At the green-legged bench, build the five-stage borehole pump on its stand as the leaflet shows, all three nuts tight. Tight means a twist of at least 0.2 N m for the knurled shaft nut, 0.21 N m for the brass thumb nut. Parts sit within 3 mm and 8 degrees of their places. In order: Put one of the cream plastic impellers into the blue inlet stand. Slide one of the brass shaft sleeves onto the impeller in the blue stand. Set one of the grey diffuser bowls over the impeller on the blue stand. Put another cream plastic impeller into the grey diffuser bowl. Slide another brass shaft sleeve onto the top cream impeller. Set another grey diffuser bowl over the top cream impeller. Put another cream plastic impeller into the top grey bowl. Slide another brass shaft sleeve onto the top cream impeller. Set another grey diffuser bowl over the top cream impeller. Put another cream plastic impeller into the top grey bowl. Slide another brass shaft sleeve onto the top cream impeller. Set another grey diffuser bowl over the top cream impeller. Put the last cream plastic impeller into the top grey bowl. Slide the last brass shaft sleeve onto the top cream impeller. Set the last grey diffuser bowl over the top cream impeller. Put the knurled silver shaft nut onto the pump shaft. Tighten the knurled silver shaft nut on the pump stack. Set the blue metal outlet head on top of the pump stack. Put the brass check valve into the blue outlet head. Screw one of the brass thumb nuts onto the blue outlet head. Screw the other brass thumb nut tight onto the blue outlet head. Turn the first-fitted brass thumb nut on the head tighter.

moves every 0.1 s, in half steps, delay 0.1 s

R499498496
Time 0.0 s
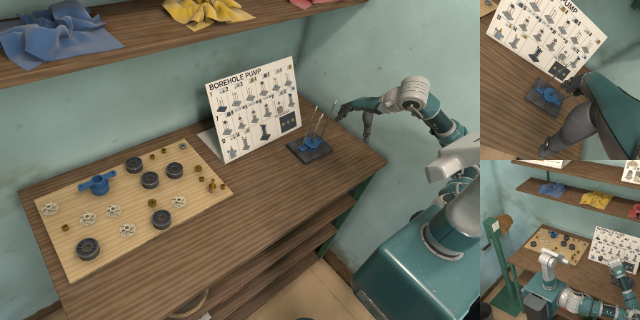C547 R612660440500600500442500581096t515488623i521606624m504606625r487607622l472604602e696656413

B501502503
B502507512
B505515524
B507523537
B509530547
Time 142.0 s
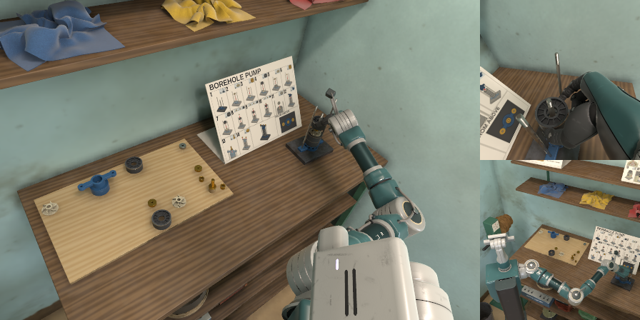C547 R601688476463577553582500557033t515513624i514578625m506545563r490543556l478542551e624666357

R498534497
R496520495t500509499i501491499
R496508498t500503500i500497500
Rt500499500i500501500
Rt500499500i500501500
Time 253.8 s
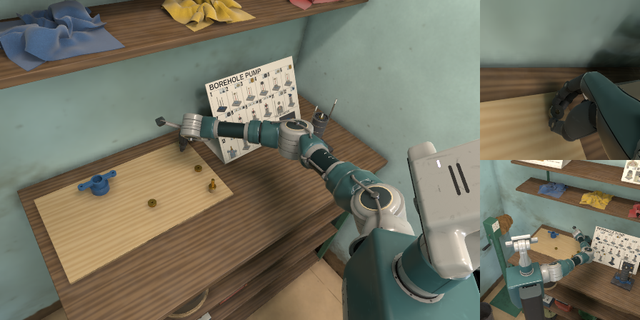C547 R474717461483599500501500600020t515529624i524564625m506565625r490540561l479539555e562654414

hold
R506490491501504502500i499494498r500501497l500500498
R513476481500508503500t501509498m500496499l500501498
R525456467500514503500t501507499i499495499
R540436454500520503500t501508498i499496499r499501499l500501499
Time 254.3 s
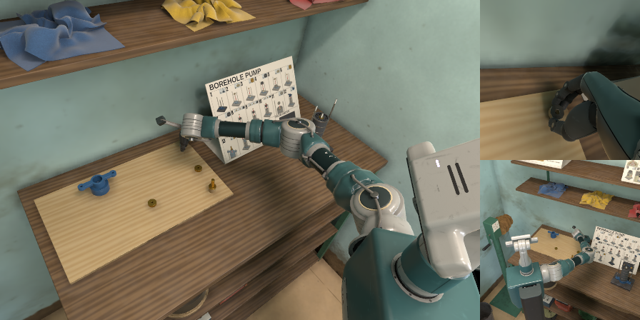C547 R475714459482598500504500600020t515529624i524564625m507564625r491541558l479540553e563653414

R550424446501524504500t501509498l500501499
R559420445501528504500t501510497i499495498r499501499
R568422451502532506500t501511497i499494498m499495498r500501499l500501499
R577426459502534506500t501512497
R587434474500534507500r500502499
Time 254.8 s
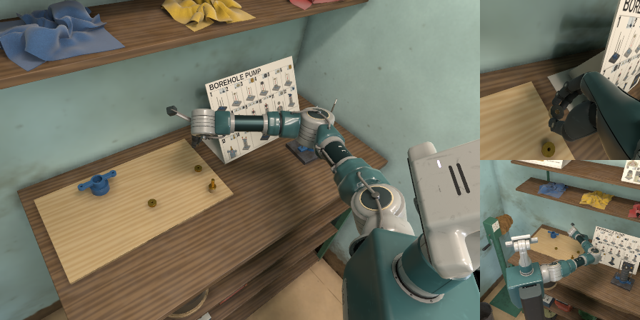C547 R489696447478597507528499596020t515529624i524564625m506564625r490542556l478541551e575646419

R598444489500536507500
R602452505502536506500
R603456517504534505500
R600458526502534503500
R599456532500534500500
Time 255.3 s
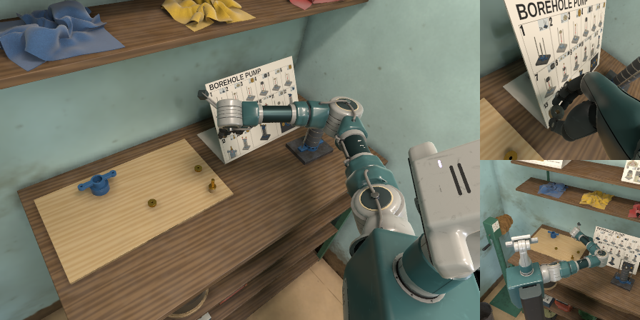C547 R514683448475596516556500583019t515529624i524564625m506564625r490543556l478542551e592637422

R595454535499534498500
R593450536498532497500
R593450539495532496500
R592450542495532496500e544480493
R590452543495532496500
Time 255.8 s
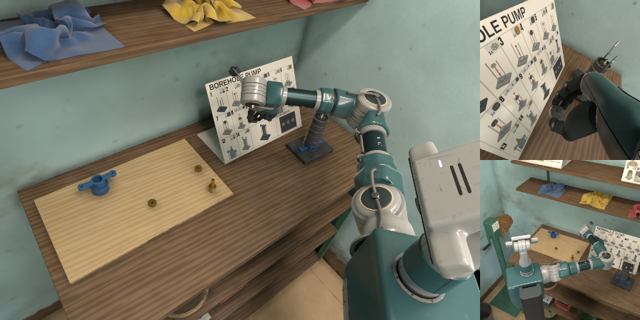C547 R538671458482596520577501563019t515529624i524564625m506564625r490543556l478542551e607628420

R589452542495532496500
R593458539496532495500
R595462535496532495500
R598468533496532498500e538472485
R599474532496532498500e534456483
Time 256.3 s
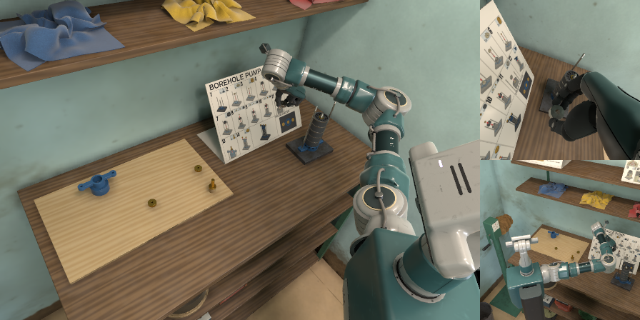C547 R562661469491598520592500539019t515529624i524564625m506564625r490543556l478542551e617624417

R602480528496534498500e534444478
R601484523496534498500e528436475
R598490520497532500500e524434472
R596494517497530500500e514432472
R584498513499526498500e505440476
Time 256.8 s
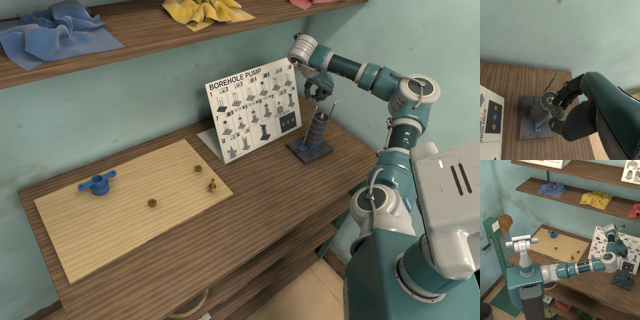C547 R588658475498598518599500511019t515529624i524564625m506564625r490543556l478542551e626609411

R565500508499520498500e497454482
R538500502500514500500e496474491
R517500500e496492498
hold
hold
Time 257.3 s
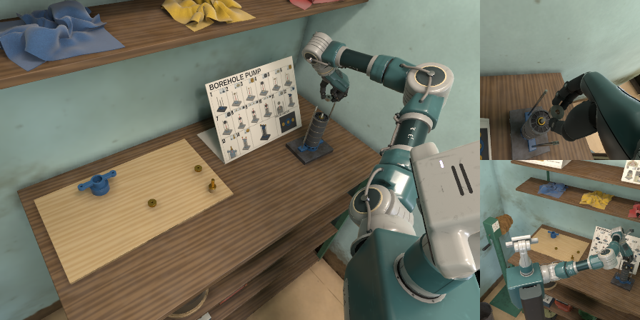C547 R600658477500598518600500498019t515529624i524564625m506564625r490543556l478542551e627599406

hold
hold
R499498496
R496498495
hold
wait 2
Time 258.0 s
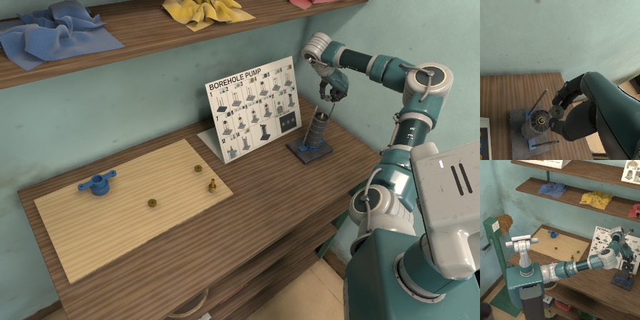C547 R599658477500598517600500498019t515529624i524564625m506564625r490543556l478542551e627599406

R504516499496500501500e491498504
R508534501494500502500e485496506
R507542503e486502508
R503538500498500501500
R500522497
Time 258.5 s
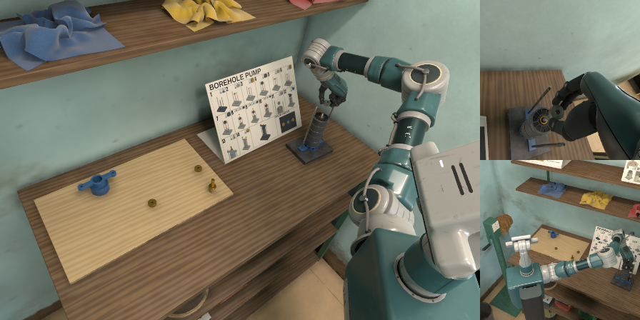C547 R601665478500599515600501498019t515529624i524564625m506564625r490543556l478542551e625598407

R499508496
hold
hold
R499512498500500503500
R498526501498500504500
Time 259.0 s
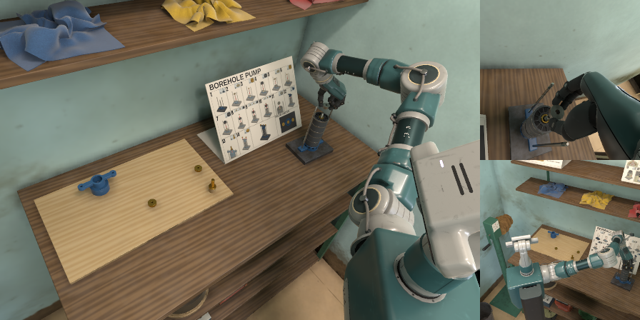C547 R600667478499599514600501498019t515529624i524564625m506564625r490543556l478542551e625599407

R497530500497500502500
R500522497
R501516494
R503510493
R502508496
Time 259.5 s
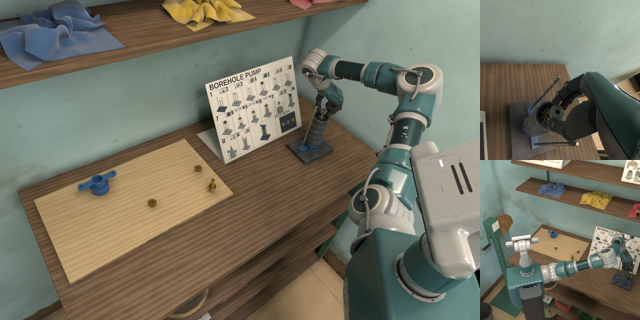C547 R600673478498599513600503498019t515529624i524564625m506564625r490543556l478542551e625601409

R502506496
R502506496
hold
hold
hold
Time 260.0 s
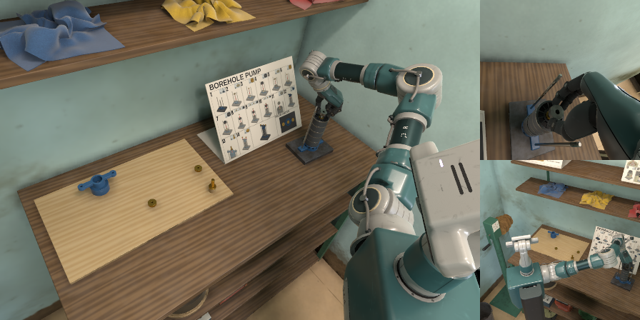C547 R601675477498599513600503498019t515529624i524564625m506564625r490543556l478542551e625601409

R500502497
R500508497
R500510497
R500510497t501509498i499495499m500496499
R500506497t500503500i500498500m500499500
